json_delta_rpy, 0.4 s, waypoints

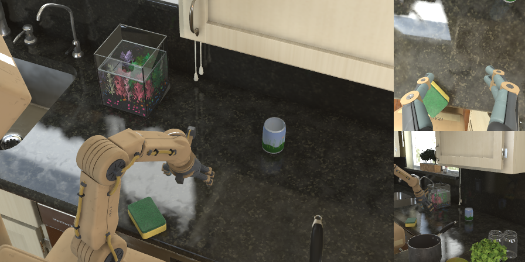R 374 -56 1022, 42 7 -90, 18 -98 1, 88, tips 0 -52 122, 10 51 124, -10 50 123. Camera -557 -510 2223, 64 29 -71, 40 -91 -2

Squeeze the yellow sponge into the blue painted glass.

{"arm": {"position": {"x": -54.6, "y": 47.9, "z": 21.1}, "rotation": {"roll": 0.4, "pitch": 0.6, "yaw": 26.8}, "thumb": {"thumb_x": 0.0, "thumb_y": 0.6, "thumb_z": 0.0}, "index": {"index_x": 0.0, "index_y": 0.3, "index_z": -0.1}, "middle": {"middle_x": 0.0, "middle_y": -0.1, "middle_z": -0.1}}}
